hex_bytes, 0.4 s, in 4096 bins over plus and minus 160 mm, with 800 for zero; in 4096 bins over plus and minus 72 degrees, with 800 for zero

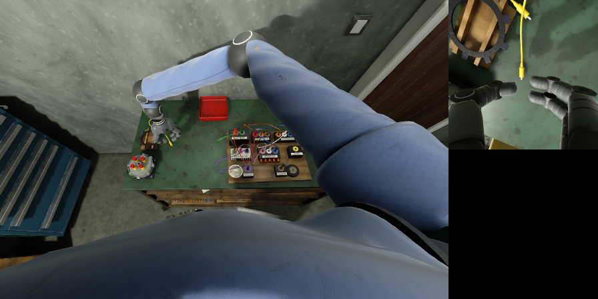R -316 854 512, -1 100 0, 87 0 49, 22, tips 0 -23 159, 15 21 161, -15 21 160. Base. Head 0 62. Camera 1738, 0 89 47, 100 0 0

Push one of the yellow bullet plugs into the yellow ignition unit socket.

96A7DBA0C7FB8057AEDAA800800800800800800800800800800800800800800
